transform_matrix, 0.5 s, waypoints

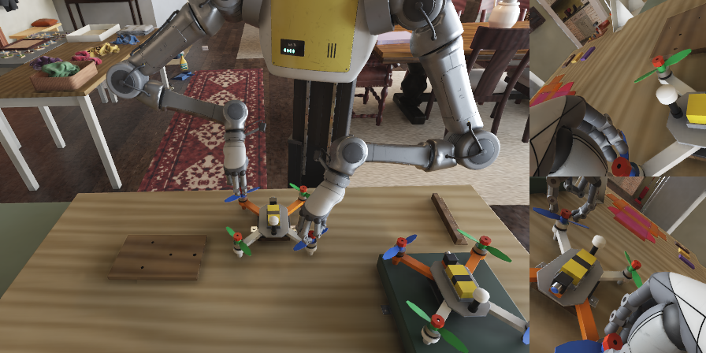R 275 -157 904, 0 1 -100, 94 34 0, 13, tips 16 36 134, 26 65 135, 6 65 135, -11 46 60. L 380 99 905, 0 0 -100, -93 37 0, 31, tips 15 -27 134, 26 -74 135, 7 -75 135, -11 -43 72. Base. Camera 976 221 1532, -74 -31 -59, -37 93 -3
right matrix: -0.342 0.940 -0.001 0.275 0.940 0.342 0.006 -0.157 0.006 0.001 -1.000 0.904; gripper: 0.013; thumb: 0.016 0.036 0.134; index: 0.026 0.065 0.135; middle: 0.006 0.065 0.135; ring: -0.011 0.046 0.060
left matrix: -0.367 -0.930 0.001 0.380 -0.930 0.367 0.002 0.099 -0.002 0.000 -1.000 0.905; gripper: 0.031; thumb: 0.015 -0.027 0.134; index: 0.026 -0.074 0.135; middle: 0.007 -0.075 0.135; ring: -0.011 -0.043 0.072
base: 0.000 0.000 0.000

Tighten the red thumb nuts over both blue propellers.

right matrix: -0.345 0.939 0.003 0.275 0.939 0.345 0.004 -0.158 0.002 0.004 -1.000 0.903; gripper: 0.015; thumb: 0.016 0.034 0.134; index: 0.026 0.066 0.135; middle: 0.007 0.066 0.135; ring: -0.011 0.045 0.061
left matrix: -0.410 -0.912 -0.001 0.382 -0.912 0.410 0.003 0.099 -0.002 0.002 -1.000 0.905; gripper: 0.016; thumb: 0.016 -0.034 0.134; index: 0.026 -0.066 0.135; middle: 0.007 -0.065 0.135
base: -0.001 0.000 0.000
